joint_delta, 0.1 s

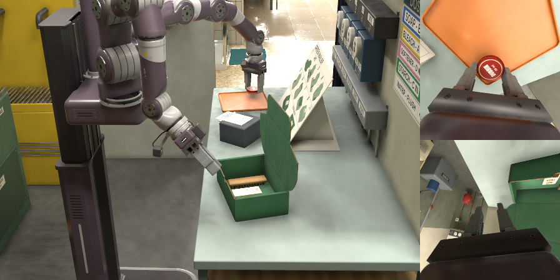R joints 49 1 60 119 -30 -46 -26, 335 -383 193, 67 -23 -70, 0 95 -31, 33. L joints 46 81 4 47 -1 49 6, 441 579 43, -1 0 -100, -78 62 1, 56. Torso joints 852. Base. Camera 435 -1665 909, -8 89 -44, 100 7 -3

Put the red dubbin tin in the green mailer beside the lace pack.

L497403514572500516483491 B500500500
